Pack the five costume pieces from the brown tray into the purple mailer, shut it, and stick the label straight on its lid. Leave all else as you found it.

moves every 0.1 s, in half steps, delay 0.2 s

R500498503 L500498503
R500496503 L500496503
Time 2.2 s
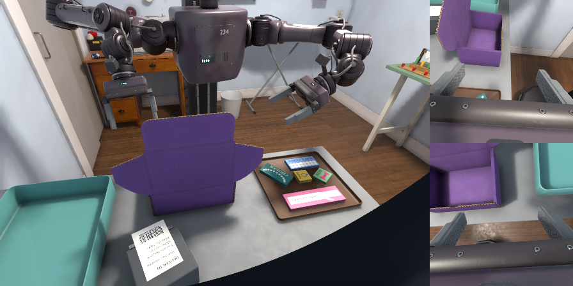C537 R444591389520585451403509477110e372530469 L548583400414550485480495598110e619549489

R499488502e500490494 L500488503e498488496
R497476503e501476496 L500476503e498476496
R499464504e500466494 L500464503e498464496
R500456506e500462494 L500456503e498456496
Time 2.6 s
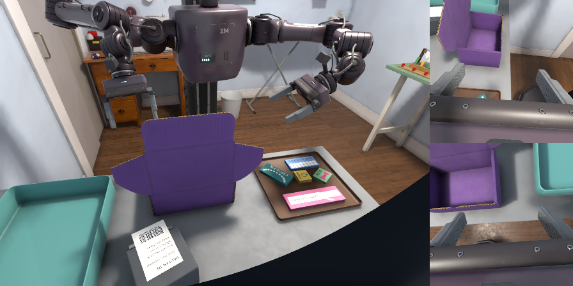C537 R444589388520585451403509477110e372529469 L548581399414550485480495598110e619548489

R500446503e501460493 L500446503e498454496
R499448502e501462493 L500448503e498456496
R499454502e501464493 L500456503e498458496
R500458503e501464493 L500460503e498460496
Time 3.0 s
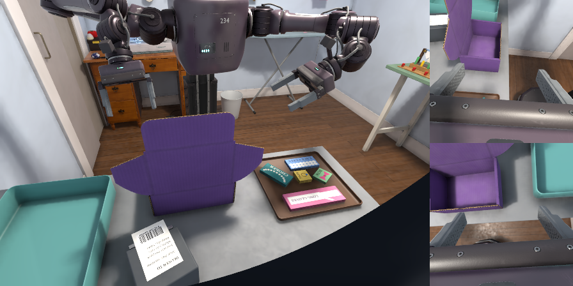C537 R444579389520585451403509477110e372520469 L548571400414550485480496598110e619539489

R500462503e500464494 L500460503e498462496
R500462503e500466494 L500460503e498462496
R500460503e500468494 L500462503e498462496
R499464504e500470494 L499466504e498466496
